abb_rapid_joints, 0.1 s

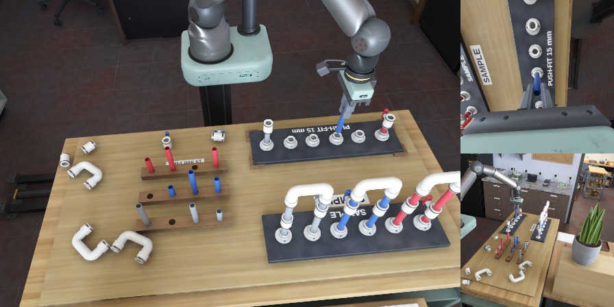R joints -39 31 -1 91 0 58 128, 473 345 144, 0 0 -100, -100 0 0, 13. Torso joints 527. Base. Camera 1077 14 803, -60 2 -80, 8 100 -4
MoveAbsJ [-39.1,30.8,-0.7,90.8,0.3,58.4,128.3], vmax, fine, tool0;
g_MoveTo 13.2;
Set_torso [527.0];
Set_base [0.0,0.0,0.0];

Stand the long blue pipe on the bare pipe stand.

MoveAbsJ [-39.2,31.2,-0.7,91.1,0.4,57.6,128.3], vmax, fine, tool0;
g_MoveTo 0.2;
Set_base [0.0,-0.2,0.0];
